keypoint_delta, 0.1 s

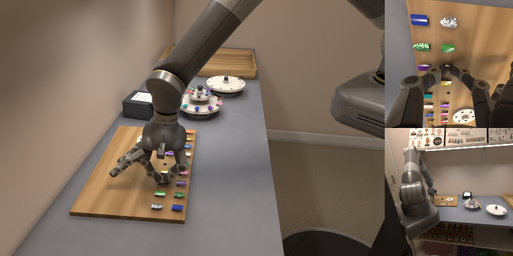R -74 533 658, -9 100 1, -99 -9 7, 5, tips 0 -17 176, 30 125 157, 0 11 178, -30 121 161. Base. Camera 580, 1 50 87, 100 -2 0

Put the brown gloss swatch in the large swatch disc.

R500501500496500500506500499t500504500i500499501m500497500r500503497 B500500500
